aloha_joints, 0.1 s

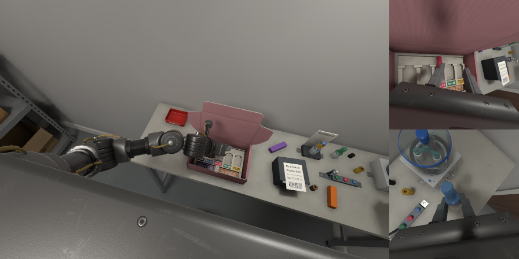R joints 74 70 -122 77 -33 -23 -44, 438 -713 115, 24 -42 -88, -63 -75 19, 29. L joints 29 21 -66 102 -22 -52 87, 481 -14 118, 50 -48 -73, -31 -88 37, 44. Torso joints 913. Base. Head 15 58. Camera 118 18 795, 52 14 -84, 26 -97 0
[0.511, 0.363, -1.160, 1.775, -0.380, -0.899, 1.514, 0.40, 1.292, 1.230, -2.126, 1.347, -0.574, -0.402, -0.770, 0.26, 0.913, 0.000, 0.000, 0.000, 0.262, 1.005]

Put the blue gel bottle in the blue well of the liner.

[0.377, 0.486, -1.217, 1.864, -0.036, -0.554, 1.246, 0.40, 1.375, 1.245, -2.098, 1.491, -0.708, -0.306, -0.900, 0.00, 0.913, 0.000, 0.000, 0.000, 0.263, 1.004]
